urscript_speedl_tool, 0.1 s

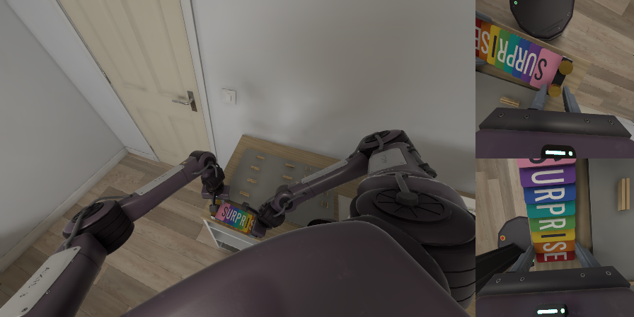R 71 738 203, -22 97 9, 37 0 93, 79. L -87 689 294, 0 100 0, -100 0 7, 32. Base. Head -26 52. Camera 753, 0 79 62, 100 0 0

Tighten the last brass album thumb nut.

speedl(in_tool([0.000, 0.000, 0.000, 0.00, 0.00, 0.00]), a=5) # right
rq_move(77) # right
speedl(in_tool([0.000, 0.000, 0.000, -0.01, 0.01, -0.04]), a=5) # left
rq_move(211) # left
set_base([0.000, 0.000, 0.00])
set_head([0.00, 0.00])
